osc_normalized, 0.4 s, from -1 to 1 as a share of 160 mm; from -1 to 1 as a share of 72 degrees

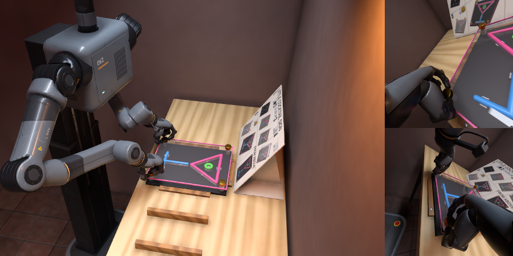R 286 -59 38, -1 1 -100, 40 91 0, 10, tips 17 28 108, 26 66 109, 6 44 75, -13 40 66. L 240 157 38, 0 0 -100, -37 -93 1, 11, tips 17 -28 108, 26 -67 109, 6 -44 75, -13 -41 66. Base. Camera 798 -937 1006, -29 75 -59, 93 37 1

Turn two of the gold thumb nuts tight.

[-0.003, 0.006, -0.001, 0.000, 0.008, -0.597, 1.00, 0.007, 0.059, -0.024, -0.007, -0.079, -0.027, 0.000, -0.001, -0.017, 0.000, 0.000, -0.019, 0.022, 0.009, -0.009, -0.005, 0.000, -0.595, 1.00, 0.004, -0.059, -0.025, -0.007, 0.086, -0.030, 0.000, 0.000, -0.020, 0.001, 0.000, -0.019, 0.000, 0.000, 0.000]
